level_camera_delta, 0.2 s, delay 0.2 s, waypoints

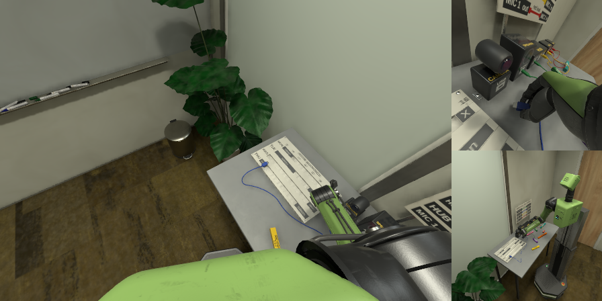R 439 813 173, 13 98 12, 70 0 -71, 12, tips 13 32 125, 25 58 125, 5 60 125, -10 43 55. Base. Head -9 57. Camera 845, 0 84 54, 100 0 0

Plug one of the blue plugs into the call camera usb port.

R480508490495473510488t501513496i498495498m500493497r500499501 B500500501 E501500
